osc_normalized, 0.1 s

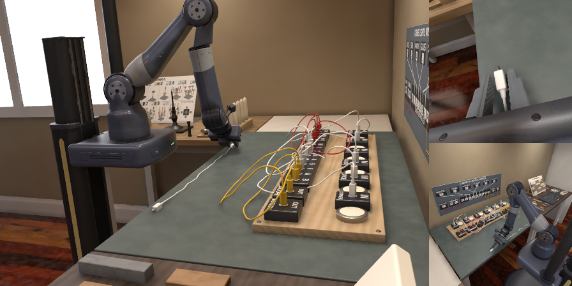R 361 220 838, 0 81 -59, 100 0 -1, 21. Base. Camera 815 -1194 1187, -34 91 -22, 94 33 -7

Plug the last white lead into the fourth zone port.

[-0.002, 0.001, 0.001, 0.000, 0.000, 0.000, 0.99, 0.000, 0.000, 0.000]
